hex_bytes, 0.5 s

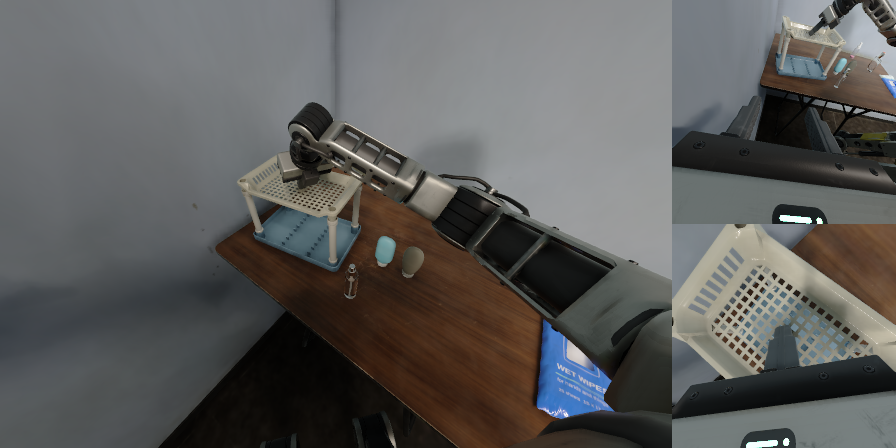R -87 318 487, -22 84 49, 91 0 40, 0. L -492 244 112, 56 38 74, 80 0 -60, 60. Base. Head -11 43. Camera 505, 0 69 73, 100 0 0

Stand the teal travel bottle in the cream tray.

86580375B800800800FF680080080080080080074B800800800800800
